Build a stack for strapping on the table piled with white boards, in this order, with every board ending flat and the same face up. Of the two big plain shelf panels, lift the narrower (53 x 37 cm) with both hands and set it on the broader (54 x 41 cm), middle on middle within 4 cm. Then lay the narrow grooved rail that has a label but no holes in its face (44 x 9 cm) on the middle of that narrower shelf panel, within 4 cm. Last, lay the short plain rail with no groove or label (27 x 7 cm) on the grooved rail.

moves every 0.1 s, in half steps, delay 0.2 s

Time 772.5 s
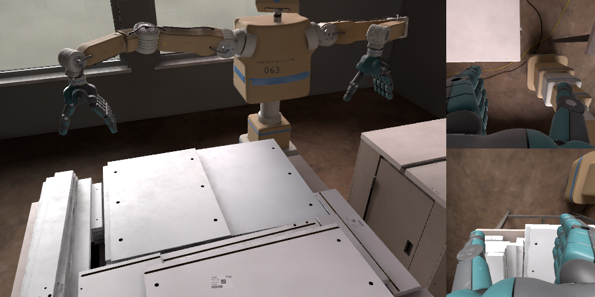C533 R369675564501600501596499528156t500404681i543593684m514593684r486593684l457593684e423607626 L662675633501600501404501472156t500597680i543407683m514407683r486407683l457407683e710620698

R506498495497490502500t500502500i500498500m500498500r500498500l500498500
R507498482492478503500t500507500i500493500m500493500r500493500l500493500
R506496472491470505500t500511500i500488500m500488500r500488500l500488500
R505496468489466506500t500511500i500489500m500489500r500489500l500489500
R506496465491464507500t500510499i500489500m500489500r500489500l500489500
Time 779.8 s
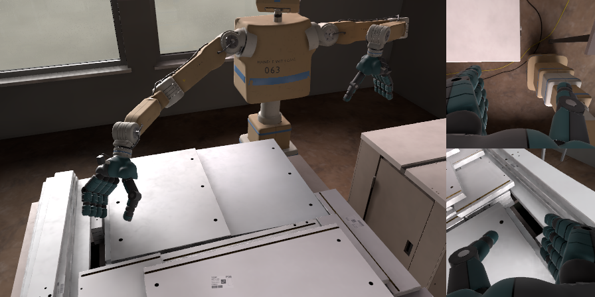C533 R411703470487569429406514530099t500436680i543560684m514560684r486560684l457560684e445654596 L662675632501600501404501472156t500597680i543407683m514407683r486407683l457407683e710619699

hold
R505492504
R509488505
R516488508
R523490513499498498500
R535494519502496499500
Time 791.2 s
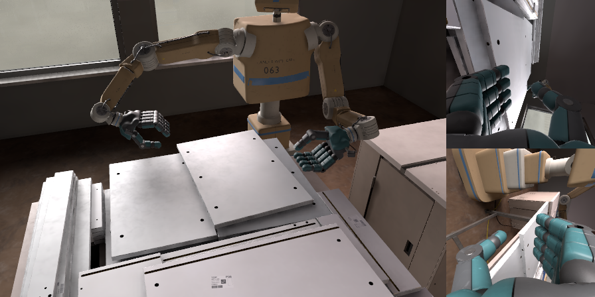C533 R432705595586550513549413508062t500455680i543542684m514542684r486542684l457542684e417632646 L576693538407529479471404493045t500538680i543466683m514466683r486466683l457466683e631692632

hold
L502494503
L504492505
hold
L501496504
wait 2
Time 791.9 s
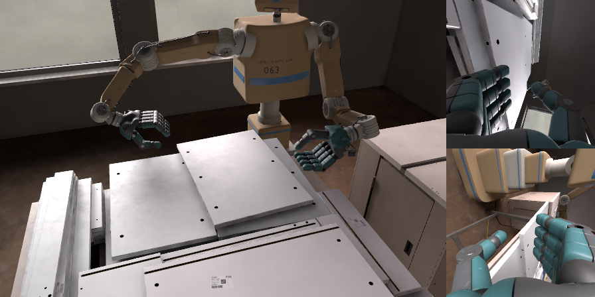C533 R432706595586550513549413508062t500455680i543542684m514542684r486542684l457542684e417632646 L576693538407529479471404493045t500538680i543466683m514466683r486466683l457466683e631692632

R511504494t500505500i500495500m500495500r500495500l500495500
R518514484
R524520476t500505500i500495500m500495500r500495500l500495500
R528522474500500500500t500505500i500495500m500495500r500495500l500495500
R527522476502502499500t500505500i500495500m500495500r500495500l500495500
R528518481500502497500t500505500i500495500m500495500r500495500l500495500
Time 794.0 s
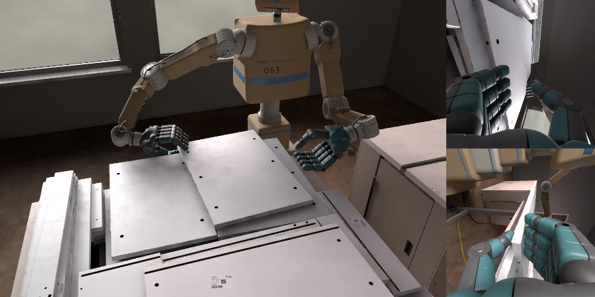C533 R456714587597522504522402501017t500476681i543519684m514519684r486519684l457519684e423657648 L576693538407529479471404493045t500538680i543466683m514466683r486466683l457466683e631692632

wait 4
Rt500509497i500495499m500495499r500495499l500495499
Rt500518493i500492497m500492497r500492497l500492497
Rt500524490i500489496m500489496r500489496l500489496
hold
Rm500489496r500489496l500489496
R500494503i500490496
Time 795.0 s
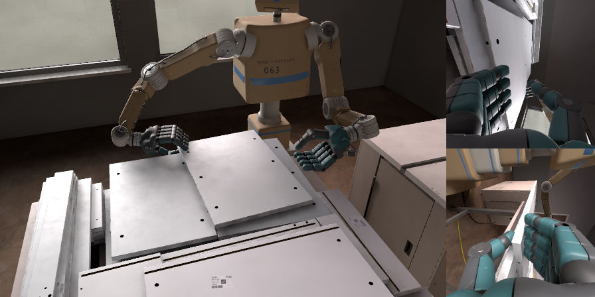C533 R456714587598522504522402501014t500478680i543518683m514518683r486518683l457518683e423657648 L576693538407529479471404493045t500538680i543466683m514466683r486466683l457466683e631692632

R501482502505500504500 L501498502501500502500
R501466502508500504500 L502500499505500504500
R503448500508500504500 L502502496508500504500
R503438498511500504500m500492497r500492497l500492497 L502502496510500503500
R503436498514500505500 L502500496511500504500
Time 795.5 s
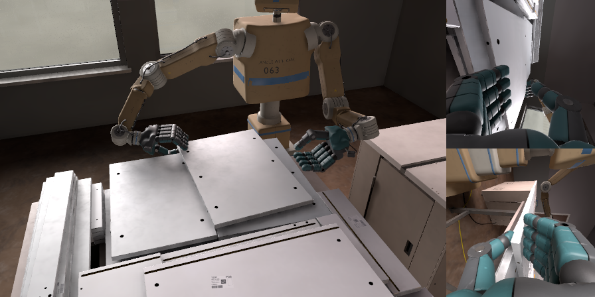C533 R456711587597523505523403499014t500476680i543516683m514516683r486516683l457516683e421651649 L576693537406529480473404491045t500538680i543466683m514466683r486466683l457466683e631691631

R503438498512500506500 L501502494511500504500
R506440498511500504500 L499504496510500503500
R505442496512500503500 L499502496510500503500
R504442495512500503500 L500502497511500504500
R505442494511500504500 L502502496511500504500
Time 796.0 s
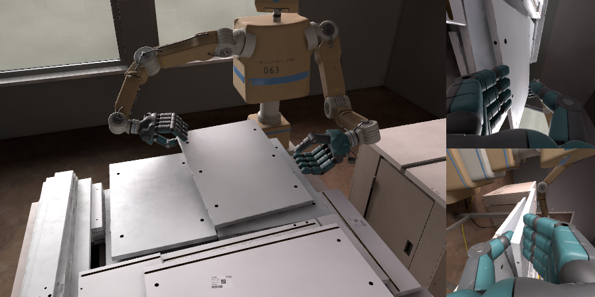C533 R456697586596526508527404489014t500476680i543516683m514516683r486516683l457516683e417634647 L576695535405527483476405482045t500538680i543466683m514466683r486466683l457466683e632688628

R507442492511500504500 L501502494510500503500
R507442492511500504500 L499502496510500503500
R507442492512500503500 L499504496510498503500
R507442492514500505500 L502502496510498503500
R508448494511500504500 L500500497508500504500
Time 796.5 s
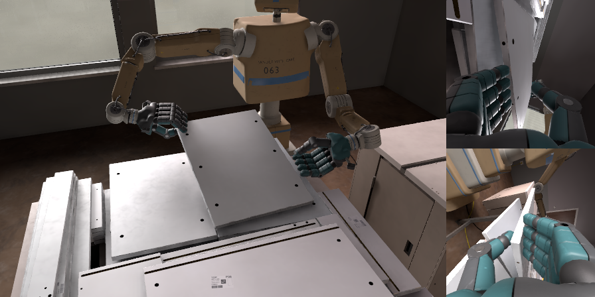C533 R457684583595528510530407480014t500476680i543516683m514516683r486516683l457516683e418616640 L575697533404525486479406472045t500538680i543466683m514466683r486466683l457466683e632685625

R508454497508500504500 L502500499507500502500
R506468501 L500500500504500502500
L501496502
L501496504500500500500
hold
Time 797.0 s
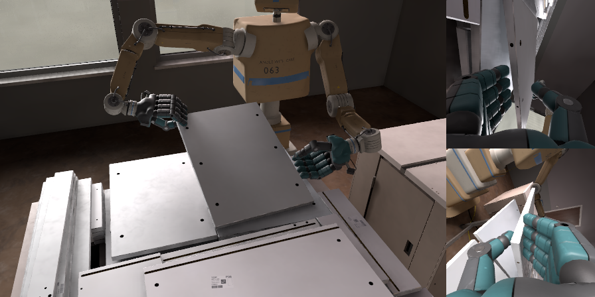C533 R458676580595530512532409474014t500476680i543516683m514516683r486516683l457516683e421604633 L575698532404524487482408466045t500538680i543466683m514466683r486466683l457466683e633684623

hold
L494500502
L487504500499498498500
R505488509 L479504499
L476504498497500500500
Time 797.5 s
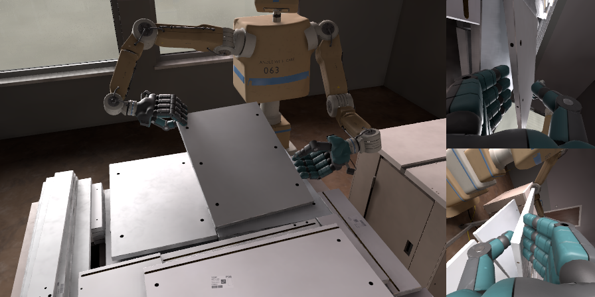C533 R458676580595530512532409474014t500476680i543516683m514516683r486516683l457516683e421604633 L574698532404524487481408466045t500538680i543466683m514466683r486466683l457466683e632684623

L475500497
L478498494
L478494494
L476496496
L476496496
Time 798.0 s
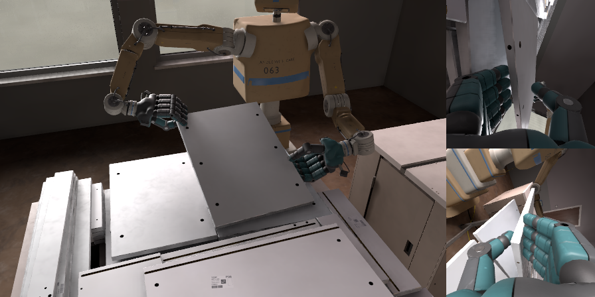C533 R458676580595530512532409474014t500476680i543516683m514516683r486516683l457516683e422604633 L568699530404524487481407467045t500538680i543466683m514466683r486466683l457466683e628683621

L474498495
L476498496
L483498498
Rt500524490 L491498502
hold
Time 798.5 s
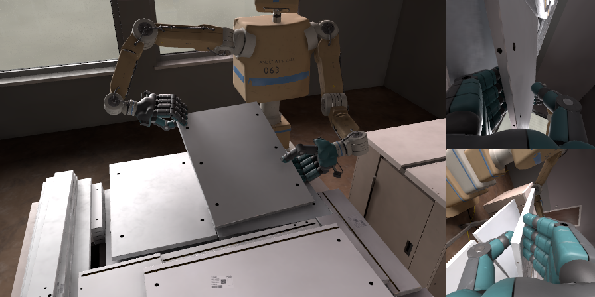C533 R458676580595530512532409474014t500476680i543516683m514516683r486516683l457516683e421604633 L561699527404526486480408467046t500538680i543466683m514466683r486466683l457466683e624681619

hold
L501498504
Lt500497500r500503500l500503500
Lt500495500r500505500l500505500
hold
Lt500495500r500499500l500505500
Lt500495500r500499500l500501500
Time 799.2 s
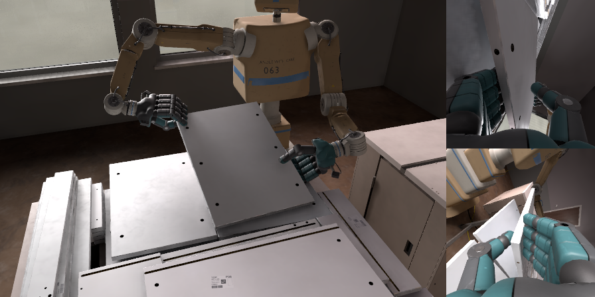C533 R458676580595530512532409474014t500476680i543516683m514516683r486516683l457516683e421604633 L561699527404526486480408467042t500535680i543467684m514467684r486467684l457467684e624681619

Lt500495500
Lt500495500
Lt500495500l500501500
Lt500496500
L501498504t500496500l500501500
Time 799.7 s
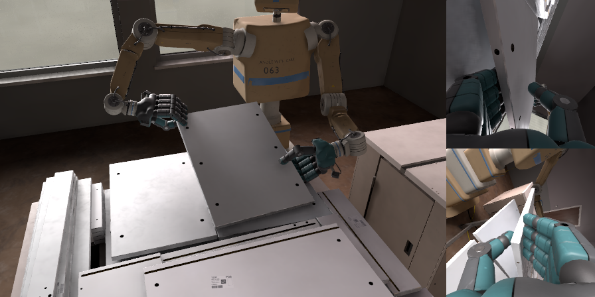C533 R458676580595530512532409474014t500476680i543516683m514516683r486516683l457516683e421604633 L561699527404526486480408467037t500529680i543466684m514466684r486466684l457466684e624681619

Lt500496500
Lt500496500
Lt500496500
Lt500496500
Lt500496500
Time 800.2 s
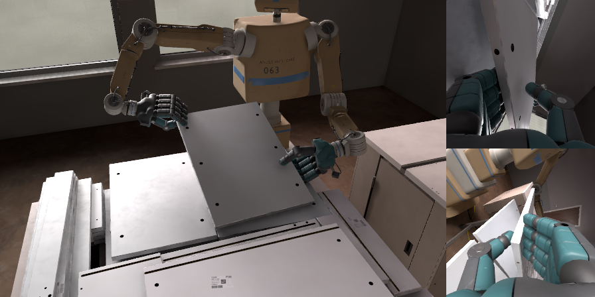C533 R458676580595530512532409474014t500476680i543516683m514516683r486516683l457516683e421604633 L561699527404526486480408467031t500523680i543466684m514466684r486466684l457466684e624681619

Lt500496500
Lt500496500
Lt500496500
Lt500496500
Lt500496500
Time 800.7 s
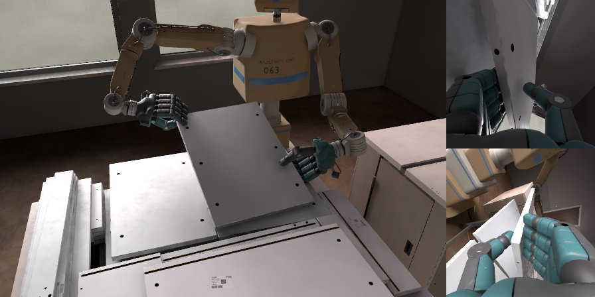C533 R458676580595530512532409474014t500476680i543516683m514516683r486516683l457516683e421604633 L561699527404526486480408467026t500518680i543466684m514466684r486466684l457466684e624681619

Lt500496500
Lt500496500
Lt500496500
Lt500501500i500501500m500501500r500501500
Rt500525489m500493498r500493498l500493498 Lt500496498i500503499m500503499r500503499l500503499
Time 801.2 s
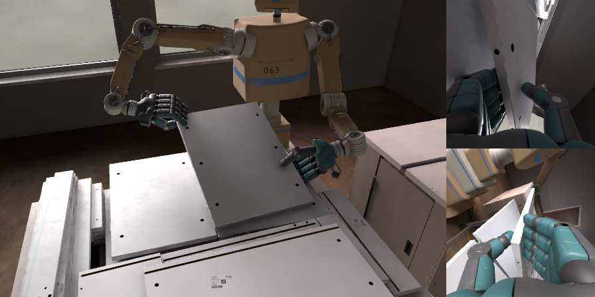C533 R458676580595530512532409474014t500476680i543516683m514516683r486516683l457516683e421604633 L561699527404526486480408467021t500513680i543466684m514466684r486466684l457466684e624681619

Lt500489495i500506499m500506499r500506499l500506499
Lt500481491i500510498m500510498r500510498l500510498
Lt500482491i500510498m500510498r500510498l500510498
Lt500484491i500511497m500511497r500511497l500511497
Lt500484492
hold
R505486509
hold
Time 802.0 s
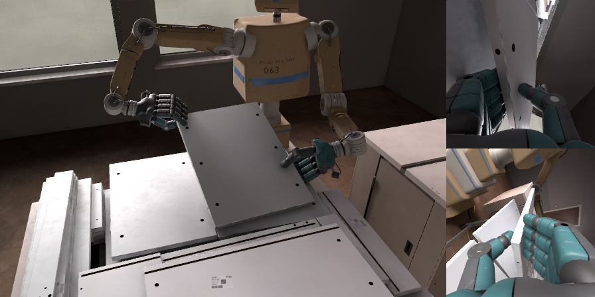C533 R458676580595529512532409474014t500476680i543516683m514516683r486516683l457516683e421604633 L561699527404526486480408467012t500507677i543469683m514469683r486469683l457469683e624681619

hold
R505496514498500501500 L502492503496500501500
R508504517494502499500 L504486502491502502500
R508510519490502497500 L506480501487502500500
R509512521488502497500 L507472502484502499500
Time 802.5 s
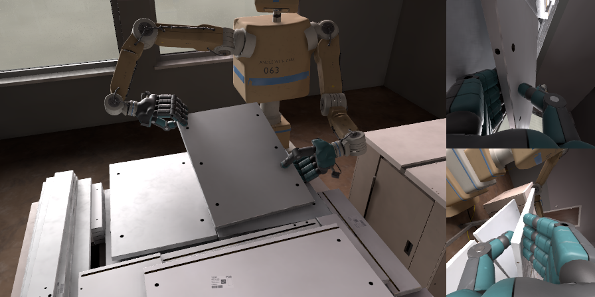C533 R458677581595529511531408476014t500476680i543516683m514516683r486516683l457516683e421604633 L561699527405526486479407469012t500507677i543469683m514469683r486469683l457469683e624681620

R510516523486502498500 L507468502482502496500
R513516523486502498500 L508468504482504496500
R518518527486502498500 L512470503479506496500t500486493i500512497m500512497
R526522530486504498500 L515476503479506496500
R533524535486506501500 L518484504482508496500
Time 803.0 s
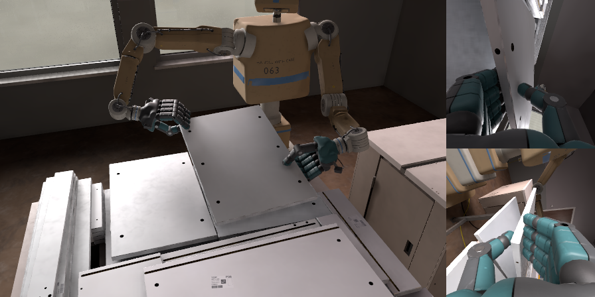C533 R461685585597525505526404486014t500476680i543516683m514516683r486516683l457516683e418611640 L563695527405528485476405480012t500506677i543468683m514468683r486468683l457468683e625681620

R535526539487506503500 L519490505483508498500
R534522534488506501500 L518490507483508498500
R526516528490506500500 L515490506485508497500
R515506519
L502492503492502499500
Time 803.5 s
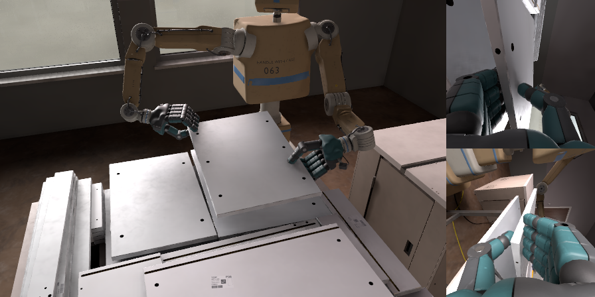C533 R469693593597523496523403494014t500476680i543516683m514516683r486516683l457516683e417612646 L567694527405529489472404491012t500506677i543468683m514468683r486468683l457468683e628679618

hold
L502492503492500499500
L504490505t500487494r500512497l500512497
hold
R501494504 L504490505492502499500
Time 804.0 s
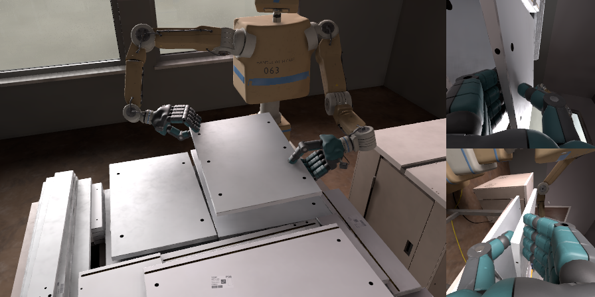C533 R470694593597523496523403494014t500476680i543516683m514516683r486516683l457516683e417612646 L567695527405529489472404492012t500506677i543468683m514468683r486468683l457468683e628679618

R499508506499500498500 L501494504491502495500
R499524506498500497500 L500498503491500492500
R498538507498500494500 L496500505491500489500
R499544506498500491500 L498502504491502489500
R501544504498502491500 L500504503491502489500
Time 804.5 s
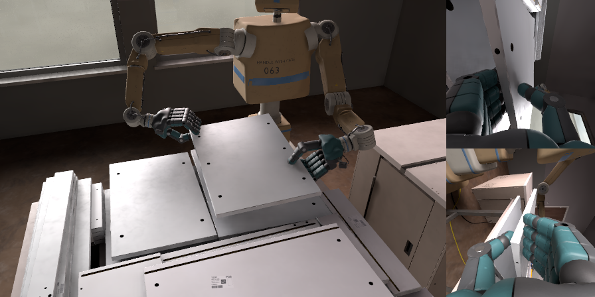C533 R469700594598519496519402495014t500476680i543516683m514516683r486516683l457516683e416629656 L567696527406533489467406493012t500506677i543468684m514468684r486468684l457468684e627679618

R502540503498502494500 L500506503493500491500
R502530503499500498500 L501506504492500493500
R501522504 L501508504491502495500
R501514504 L501508504
R501508504500500503500 L502504503
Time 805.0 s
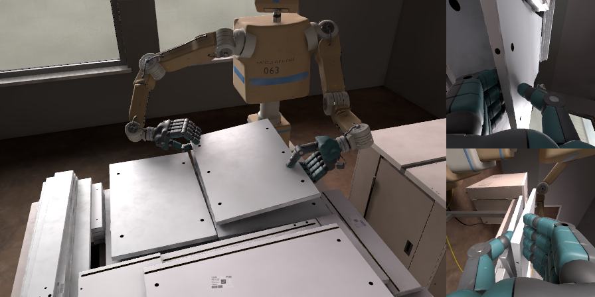C533 R469711594599512496512401495014t500476680i543516683m514516683r486516683l457516683e421651661 L566700527409539489461408494012t500506677i543468684m514468684r486468684l457468684e626679618

L502498503
hold
R500494503 L502492503496500498500t500489494i500513496m500513496r500513496l500511497
hold
L501496504503500500500t500491496i500510497m500510497r500510497l500508498
Lt500497499i500503499m500503499r500503499l500503499
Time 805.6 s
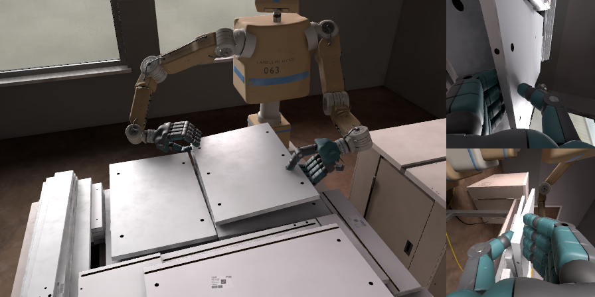C533 R469713594599512495512401496014t500476680i543516683m514516683r486516683l457516683e422653661 L566702527409539489461408495012t500506677i543468684m514468684r486468684l457468684e626679618

Lt500501500i500499500m500499500r500499500l500499500
Lt500502500i500499500m500499500r500499500l500499500
L502490503499500498500t500503501i500499500m500499500r500499500l500499500
Lt500504500
Lt500509501i500499499m500499499r500499499l500499499
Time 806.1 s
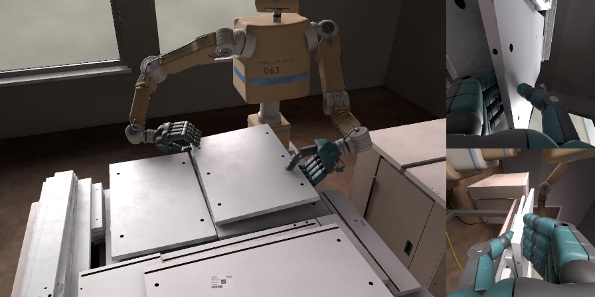C533 R469713594599513495512401496014t500477680i543516683m514516683r486516683l457516683e422653661 L566703527409539489461408494018t500507677i543463684m514463684r486463684l457463684e626679617

Lt500522503i500493499m500493499r500493499l500493499
Lt500526503i500493499m500493499r500493499l500493499
Lt500522502i500495498m500495498r500495498l500495498
Lt500515501
L505494504i500502499m500502499r500502499l500502499
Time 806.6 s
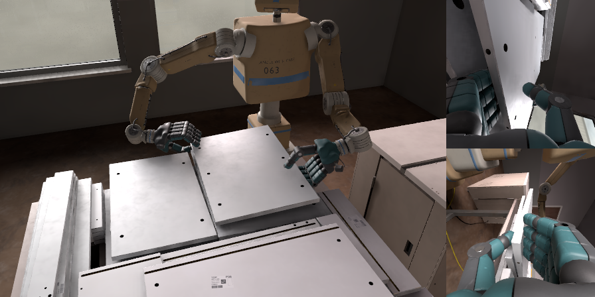C533 R469713594599513495513401497013t500477680i543516683m514516683r486516683l457516683e422653661 L566702527408539489462408494048t500526680i543452684m514452684r486452684l457452684e626679617

Ll500503500
Li500504500m500504500r500504500l500504500
Li500505500m500505500r500505500l500505500
Li500505500m500505500r500505500l500505500
Li500505500m500505500r500505500l500505500
Li500505500m500505500r500505500l500505500
Lt500501500i500505500m500505500r500505500l500505500
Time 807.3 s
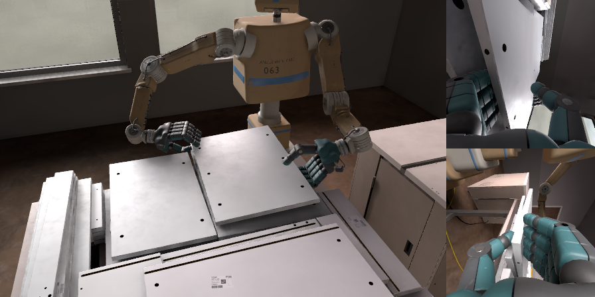C533 R469713594599513496513401497013t500477680i543516683m514516683r486516683l457516683e422653661 L566703527409539489462408494057t500537680i543454683m514454683r486454683l457454683e626678617

Li500505500m500505500r500505500l500505500
Lr500505500l500505500
Li500505500m500505500
Lr500505500l500505500
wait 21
Lr500504499
Ll500504499
hold
hold
hold
Li500503499m500503499
hold
Lr500503499
hold
Ll500504500
Lr500504500
hold
Li500504500m500504500
hold
hold
hold
hold
hold
hold
hold
hold
hold
hold
R502494503502500503500 L506492505
R502494503501500504500 L513492507
R501492504502500506500 L519492508
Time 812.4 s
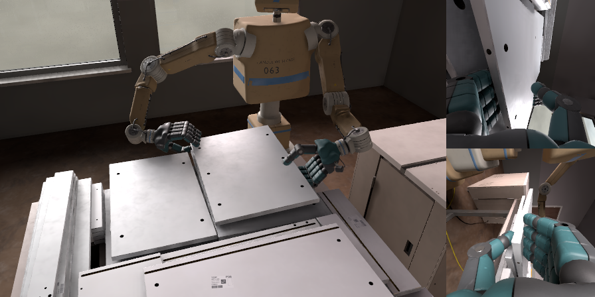C533 R469713594599513495513401497013t500477680i543516683m514516683r486516683l457516683e421653661 L566702527408539489462408494057t500537680i543455684m514455684r486455684l457455684e626679617

R500492503502500506500 L522490508
R500494503501500507500 L522490508
R501494504501500507500 L521492507
R501494504501500507500 L521492507r500505499l500505499
R500494503501500507500 L523490507i500505499m500505499
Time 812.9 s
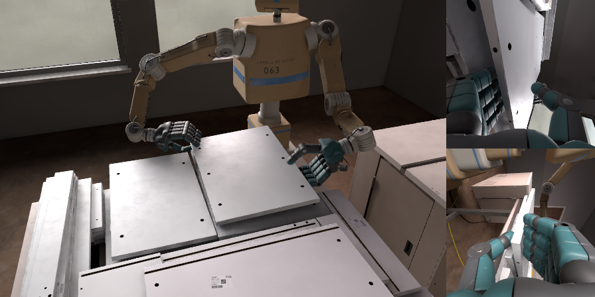C533 R469713594598517495517402498014t500477680i543516683m514516683r486516683l457516683e420649661 L571703528409539489461408494057t500537680i543454684m514454684r486454684l457454684e628680619

R500494503501500507500 L523490507
R502492503501500507500 L523490507
R502492503499500508500 L523492510l500504499
L523492517r500504500l500503500
R500494503 L525494532m500502500r500502500
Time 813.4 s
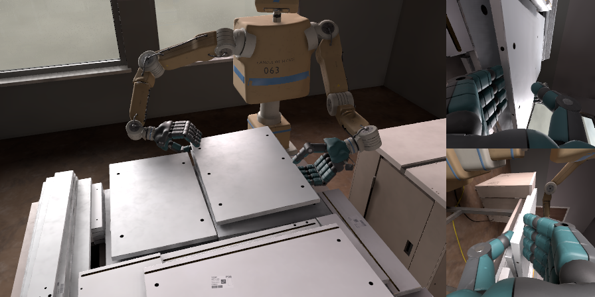C533 R469713594598522495521402499014t500476680i543516683m514516683r486516683l457516683e419646661 L576702529409540489461408494056t500537680i543455683m514455683r486455683l457455683e632680620

R500492503502500503500t500524490m500492497r500492497l500492497 L530504545i500500501l500501500
R501492502 L528502546m500500501r500501500l500502500
L523500540i500501500m500502500r500503500l500504500
L514500525i500502500m500503500r500504500l500505500
L506498511i500503500m500504500r500505500l500506500
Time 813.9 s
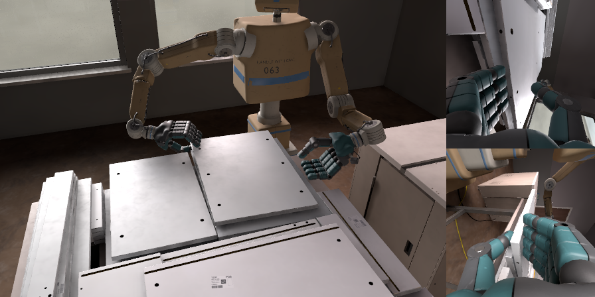C533 R469713594597523495523403499014t500476680i543515683m514515683r486515683l457515683e419645660 L583702539409540489460408494053t500537680i543459683m514459683r486459683l457459683e635688628

R500492503 Li500504500m500504500r500505500l500506500
R500492503503500500500 Li500504500m500504500r500505500
Li500504500m500504500
Li500502500m500502500
hold
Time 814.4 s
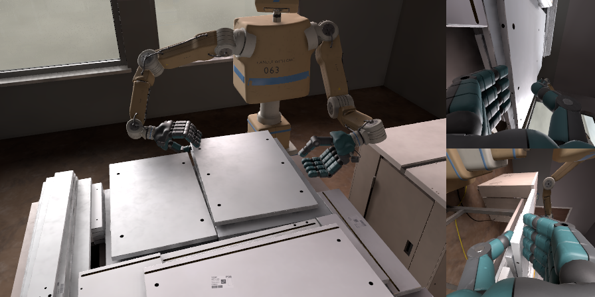C533 R469713594597523495523403498014t500476680i543515683m514515683r486515683l457515683e419646660 L583702540409540489461408494047t500537680i543465683m514465683r486465683l457465683e635688628

hold
R500492503
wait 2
R500496503500500500500t500513496i500496499m500496499r500496499l500496499 Lt500506500i500494500m500494500r500494500l500494500
Rt500499500i500499500m500499500r500499500l500499500 Lt500510500i500491500m500491500r500491500l500491500
Ri500501500m500501500r500501500l500501500
Rt500499500i500502500m500502500r500502500l500502500 Li500495500m500495500r500495500l500495500
Rt500499500i500503500m500503500r500503500l500503500
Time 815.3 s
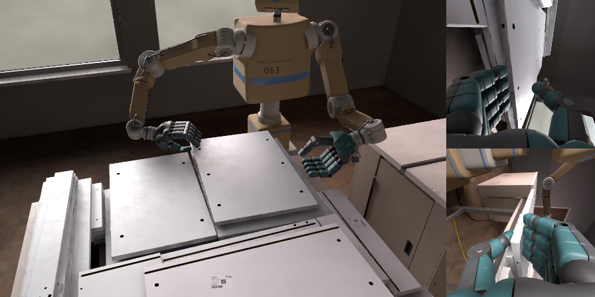C533 R469713594597522495522402499016t500474681i543516683m514516683r486516683l457516683e419646660 L583702540409540489461408494056t500542680i543460683m514460683r486460683l457460683e635688628

Rt500499499i500504500m500504500r500504500l500504500
Rt500494499i500510500m500510500r500510500l500510500
Rt500493499
hold
Rt500499500
